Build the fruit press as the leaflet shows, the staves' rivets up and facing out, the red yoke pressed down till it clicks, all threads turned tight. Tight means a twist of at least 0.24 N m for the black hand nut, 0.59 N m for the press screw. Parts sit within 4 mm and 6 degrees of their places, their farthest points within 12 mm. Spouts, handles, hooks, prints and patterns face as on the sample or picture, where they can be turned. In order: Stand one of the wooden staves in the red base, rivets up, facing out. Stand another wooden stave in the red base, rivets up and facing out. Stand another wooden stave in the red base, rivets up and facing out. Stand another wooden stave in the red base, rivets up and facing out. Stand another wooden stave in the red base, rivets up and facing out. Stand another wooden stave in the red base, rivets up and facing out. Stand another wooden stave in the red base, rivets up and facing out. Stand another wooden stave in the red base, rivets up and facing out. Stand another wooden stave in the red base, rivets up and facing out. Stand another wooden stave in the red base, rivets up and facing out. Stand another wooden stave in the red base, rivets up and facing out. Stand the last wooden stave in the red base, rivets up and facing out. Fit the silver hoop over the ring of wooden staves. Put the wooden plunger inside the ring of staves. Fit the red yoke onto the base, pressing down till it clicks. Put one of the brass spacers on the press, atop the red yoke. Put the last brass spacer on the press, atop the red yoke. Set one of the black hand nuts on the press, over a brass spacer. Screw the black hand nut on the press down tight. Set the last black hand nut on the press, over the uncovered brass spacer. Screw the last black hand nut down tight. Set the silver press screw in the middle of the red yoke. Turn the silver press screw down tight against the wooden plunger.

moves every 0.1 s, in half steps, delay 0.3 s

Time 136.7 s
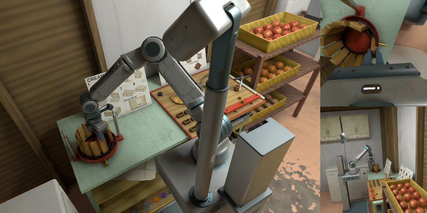C542 R419715430499600500570501429011e491610449

R500510500
R502508501
R502508501
R500510500
R500510500498500499500
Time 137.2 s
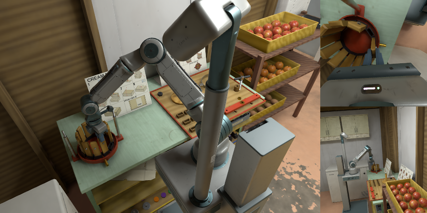C542 R419718430500600501571501429011e490611449

R500508500
hold
R501500498500500500515
hold
hold
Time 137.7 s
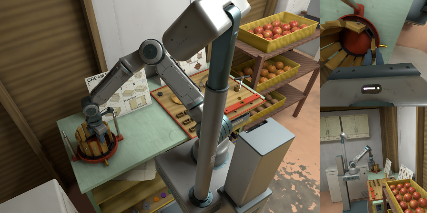C542 R419720430500600500570500429011e490613450

hold
hold
hold
hold
hold
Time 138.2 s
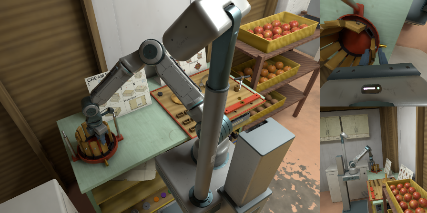C542 R419720430500600500571500429026e490613450

hold
R502492501
R502480501
R511458505
R526444511500502500500
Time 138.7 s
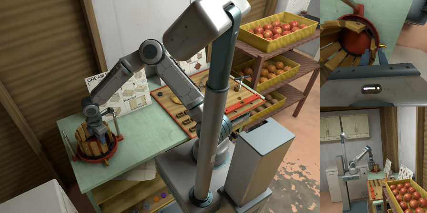C542 R419720430500600500570500429026e490612450

R556448521500504500500e562454506
R584466532500504500500e581450509
R610486542500504500500e592450507
R623500548500506500500e596450502
R629506548500506500500e596454498
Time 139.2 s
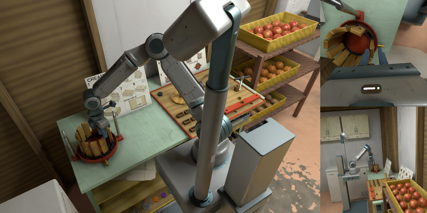C542 R427709433499600500569500428026e502603450

R630506551501506498500e596458492
R631506549499506497500
R629506548499508497500
R629506548
R629506548500506500500
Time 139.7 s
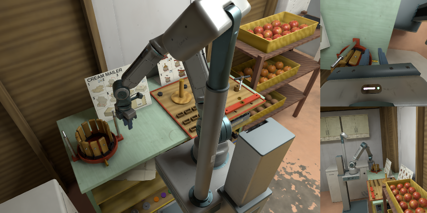C542 R459709445499600501566501425026e528591449

R629506548500506500500
R629506548500508500500e582486473
R629506550499508497500
R629506550499506497500
R629506550501506498500
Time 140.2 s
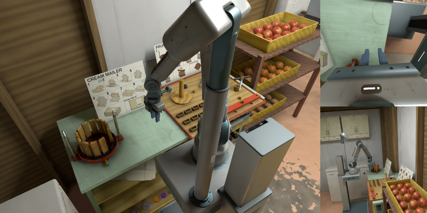C542 R492711458499600500561501421026e550584441

R628504547500506500500
R628504547500508500500
R629504550e573512480
R629506550501506498500e573518484
R628506552501506498500e572522486
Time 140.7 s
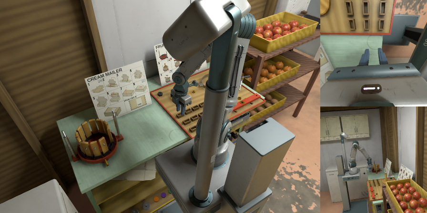C542 R526712471499600500557500418026e569584434

R626506551500508500500
R625504548500506500500
R610504542501506498500
R590504534501504498500
R556502523
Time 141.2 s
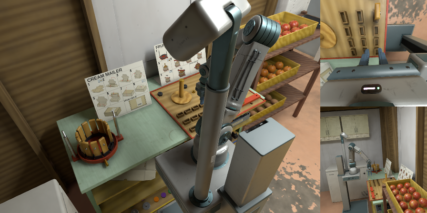C542 R559714484499600500552501414026e588590431

R529500514
R509500504501502498500
R502500501
hold
hold
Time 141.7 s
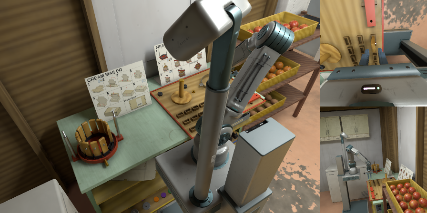C542 R576715490499600500550500413026e595594430

hold
R498506499
R498516499500498500500
R500530500
R499540502
R500534500
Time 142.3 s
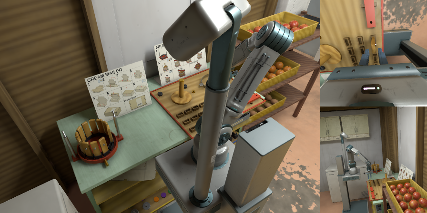C542 R576715490500600500549500413026e594594430

R500520500
R500508500
hold
hold
R498500499500500500474
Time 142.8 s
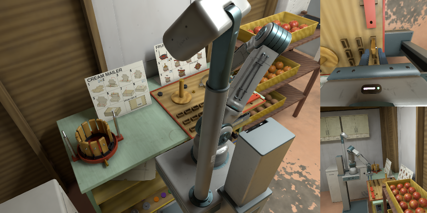C542 R576723490500600500550500413026e596598436

hold
R500500500
hold
hold
hold
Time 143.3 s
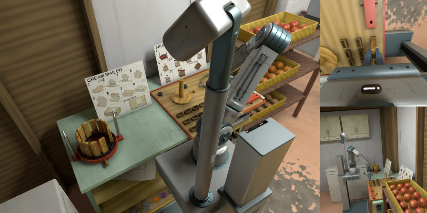C542 R576723490500600500550500413011e596598436

R500492500
R498478499e500492483
R494454498e494480467
R485434494500498500500
R458430485500494500500
R430438476500488500500
R403456467500484500500
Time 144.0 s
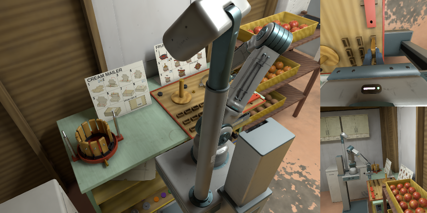C542 R576716490500600500550500413011e594594430

R385472460500484500500
R375480458499482502500
R373482457499480502500e449480503
R375482458497482501500e452484506
R373484457498482499500e449488509
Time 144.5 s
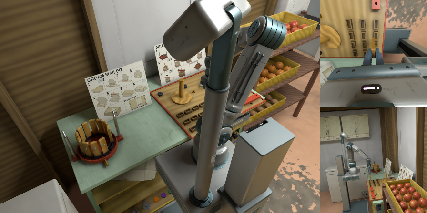C542 R557704483500600501558501419011e582585424

R372482459500482500500e448490511
R372482459499480502500e450492516
R374482460499480502500e450496523
R372482459499482502500e451502530
R370480458499482502500
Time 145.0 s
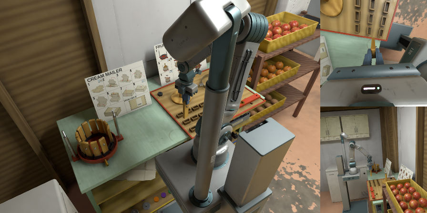C542 R520699471500600500572500431011e564580426

R372480459499482502500
R374482460499480502500
R372482459499480502500
R370480458499482502500
R370480458502482501500
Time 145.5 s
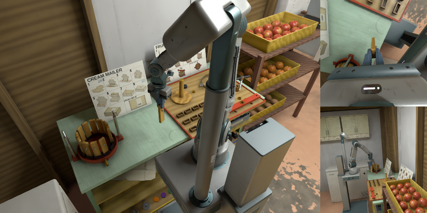C542 R487694460500600500583500444011e550582436

R372480459502480501500
R371480456499480502500
R373482457499482502500
R377488459499482502500e404548528
R392506463499484502500e409550523
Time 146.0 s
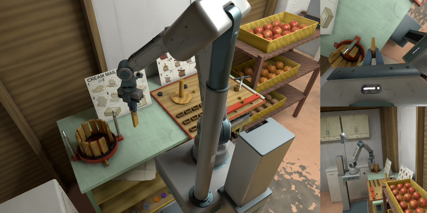C542 R457690450500600500591500458011e533588445

R412532471499486502500e417550518
R445568482e433548516
R471598491502496501500e447548519
R492604499
R500588500
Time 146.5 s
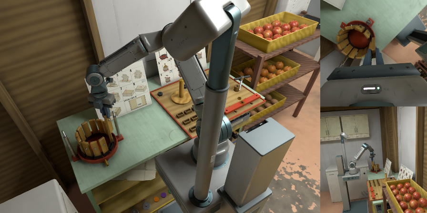C542 R426692440500600499596500473011e506602452

R503558499499500502500
R502530501
hold
hold
hold
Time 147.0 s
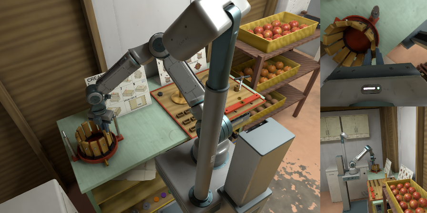C542 R424713439499600499596500474011e498610456

hold
R500500500
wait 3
R501500498
R501502498
R500506500
R502510501
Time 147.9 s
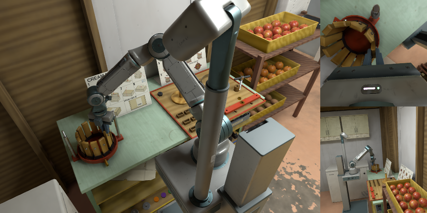C542 R424714439499600499596500474011e498610456

R502510501
R500510500
R500510500
R500510500
R500510500
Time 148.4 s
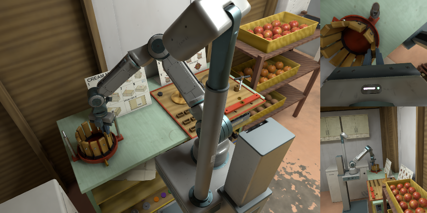C542 R424716439499600499596500474011e498611456

R500510500
R500510500
R500508500
R500508500
R502508501
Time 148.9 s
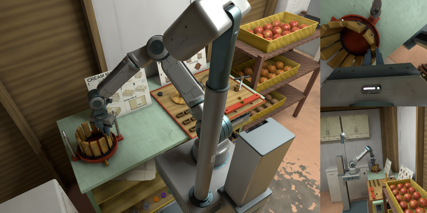C542 R424719439499600499596500474011e496613456

hold
R500500500500500500515
hold
R500500500
hold
